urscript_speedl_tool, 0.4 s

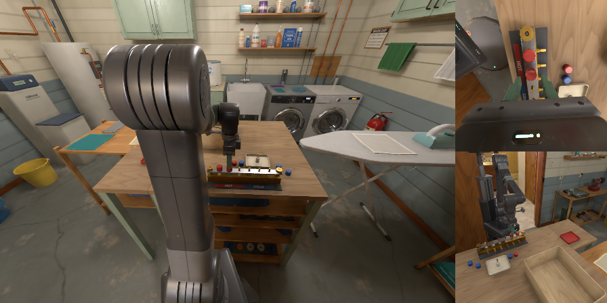R 8 432 525, 0 100 0, 5 0 100, 42. Base. Camera 1415, 0 58 81, 100 0 0

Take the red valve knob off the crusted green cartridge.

speedl(in_tool([0.000, 0.001, 0.083, 0.00, 0.00, 0.00]), a=5)
rq_move(158)
set_base([0.000, 0.000, 0.000])
